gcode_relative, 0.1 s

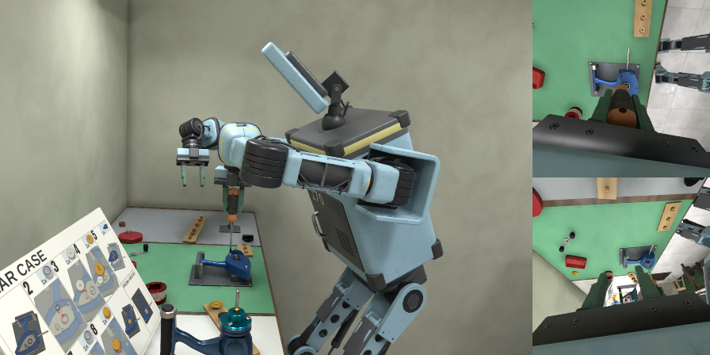R 470 -287 230, 2 56 -83, -100 2 -1, 48. L 381 -61 204, -1 -1 -100, -93 38 0, 32. Base. Camera 660 1098 540, -30 -93 -19, -95 30 7

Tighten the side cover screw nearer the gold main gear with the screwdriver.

T2 G91 G1 X-0.1 Y0.4 Z0.4 A0.2 B-0.1 C12.7 S0.0
